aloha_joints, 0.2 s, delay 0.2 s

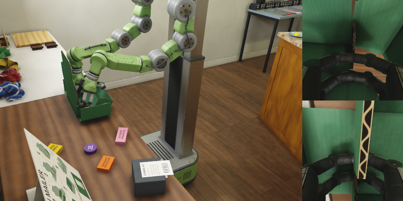R joints -11 1 53 36 35 -109 -44, 539 -107 -2, 1 0 -100, 0 100 0, 0, tips 19 -6 128, 18 4 128, -18 10 129, -18 -6 129. L joints -9 -12 56 60 22 -91 -54, 602 129 75, 47 0 -88, 0 100 0, 0, tips 18 5 129, 18 -5 129, -18 -4 130, -18 5 130. Torso joints 735. Base. Camera 912 1332 800, -45 -74 -50, -87 50 3
[-0.166, -0.217, 0.976, 1.050, 0.390, -1.584, -0.934, 0.00, 0.018, 0.005, 0.129, 0.018, -0.005, 0.129, -0.018, -0.004, 0.130, -0.018, 0.005, 0.130, -0.196, 0.023, 0.921, 0.633, 0.610, -1.909, -0.763, 0.00, 0.019, -0.006, 0.128, 0.018, 0.004, 0.128, -0.018, 0.010, 0.129, -0.018, -0.006, 0.129, 0.735, 0.000, 0.000, 0.000]

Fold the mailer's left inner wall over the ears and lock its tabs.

[-0.166, -0.217, 0.965, 1.046, 0.383, -1.570, -0.939, 0.00, 0.018, -0.010, 0.119, 0.018, 0.017, 0.113, -0.018, 0.018, 0.113, -0.018, -0.017, 0.112, -0.198, 0.017, 0.940, 0.630, 0.623, -1.933, -0.749, 0.23, 0.019, -0.024, 0.132, 0.018, 0.021, 0.131, -0.018, 0.023, 0.131, -0.018, -0.023, 0.131, 0.734, 0.000, 0.000, 0.000]
